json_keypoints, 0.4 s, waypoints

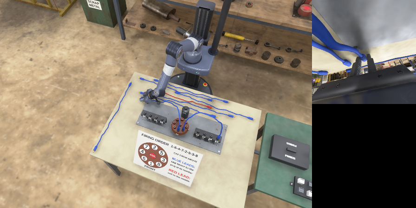R 551 -267 17, 6 -68 -73, 100 10 -1, 19. Base. Camera 1329 211 1529, -45 -20 -87, -37 93 -3
{"arm": {"points": [544.5, -185.5, 104.9, 531.7, -269.1, 17.4, 570.8, -265.3, 16.9]}, "base": [0.0, 0.0, 0.000]}

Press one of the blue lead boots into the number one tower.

{"arm": {"points": [545.6, -185.6, 115.2, 542.3, -268.2, 27.7, 562.5, -266.3, 27.4]}, "base": [0.1, 0.2, 0.000]}
